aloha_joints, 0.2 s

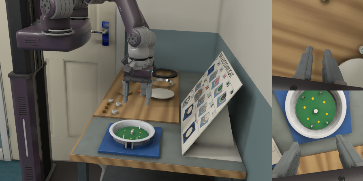R joints 36 34 36 81 0 28 -117, 398 -428 138, 0 0 -100, -99 15 0, 70. L joints -46 79 -9 68 0 42 47, 423 -191 83, 0 0 -100, 0 100 0, 22. Torso joints 807. Base. Camera 410 -1417 553, -2 93 -36, 100 3 4
[-0.811, 1.373, -0.162, 1.195, -0.002, 0.736, 0.816, 0.24, 0.620, 0.594, 0.627, 1.418, 0.006, 0.496, -2.047, 0.75, 0.807, 0.000, 0.000, 0.000]

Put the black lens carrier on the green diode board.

[-0.815, 1.381, -0.166, 1.182, -0.005, 0.745, 0.822, 0.24, 0.626, 0.601, 0.625, 1.412, 0.011, 0.499, -2.057, 0.75, 0.807, 0.002, 0.046, 0.016]
